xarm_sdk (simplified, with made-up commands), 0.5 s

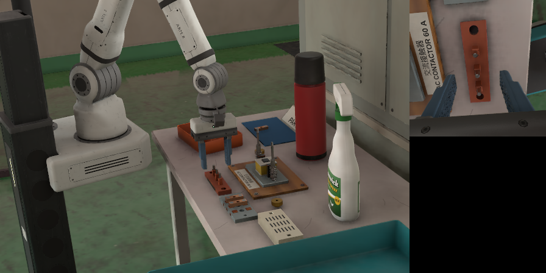R 250 -330 863, -1 0 -100, -98 21 1, 53. Camera -471 -1783 1553, 40 84 -36, 89 -46 -8
arm.set_servo_cartesian([250.0, -329.7, 863.3, 179.6, 0.1, -101.9])
arm.set_gripper_position(413)

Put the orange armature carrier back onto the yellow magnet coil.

arm.set_servo_cartesian([251.0, -329.1, 840.8, 179.5, 0.0, -101.9])
arm.set_gripper_position(374)
